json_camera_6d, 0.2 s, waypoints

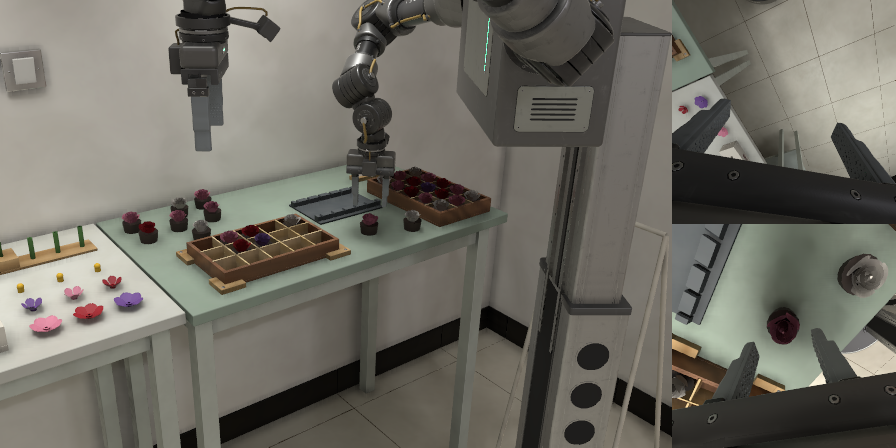R 82 -56 1751, -1 91 40, 99 7 -14, 58. L -173 -130 998, -1 92 40, 2 40 -92, 110. Base. Camera 738, 1 -92 -40
{"right": {"position": [0.082, -0.056, 1.751], "rotation": [0.155, -0.398, 0.904, 0.988, 0.068, -0.140], "gripper": 0.058}, "left": {"position": [-0.173, -0.130, 0.998], "rotation": [1.000, 0.002, 0.018, 0.016, 0.403, -0.915], "gripper": 0.110}, "base": [0.000, 0.000, 0.000]}

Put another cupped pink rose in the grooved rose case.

{"right": {"position": [0.081, -0.031, 1.763], "rotation": [0.156, -0.398, 0.904, 0.988, 0.068, -0.140], "gripper": 0.055}, "left": {"position": [-0.173, -0.130, 0.998], "rotation": [1.000, 0.001, 0.018, 0.016, 0.403, -0.915], "gripper": 0.110}, "base": [0.000, 0.000, 0.000]}
